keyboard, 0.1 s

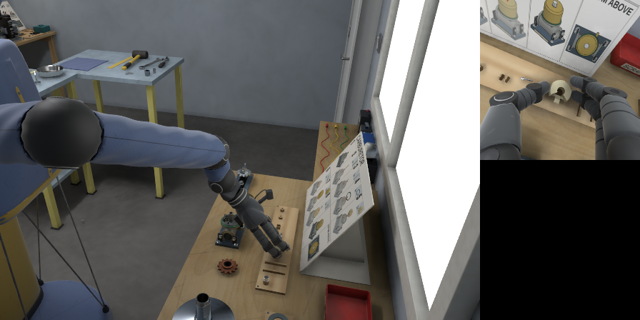R 133 770 865, 64 76 -8, 7 -17 -98, 36, tips 0 -30 176, 15 26 177, -15 31 178. Base. Camera 810, 1 50 87, 100 -2 0

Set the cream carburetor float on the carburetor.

> r1 x15
